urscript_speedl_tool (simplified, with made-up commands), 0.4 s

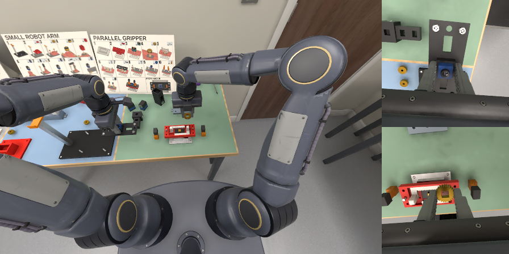R -14 538 399, 1 100 0, 100 -1 7, 28. L -300 539 333, 0 100 0, 8 0 -100, 29. Base. Head -4 58. Camera 671, 0 85 53, 100 0 0

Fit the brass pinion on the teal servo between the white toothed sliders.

right: speedl(in_tool([-0.070, -0.083, 0.061, 0.00, 0.00, 0.00]), a=5)
right: rq_move(253)
left: speedl(in_tool([-0.001, 0.000, 0.000, 0.00, 0.00, 0.00]), a=5)
left: rq_move(255)
set_base([0.000, 0.000, 0.000])
set_head([0.00, 0.00])
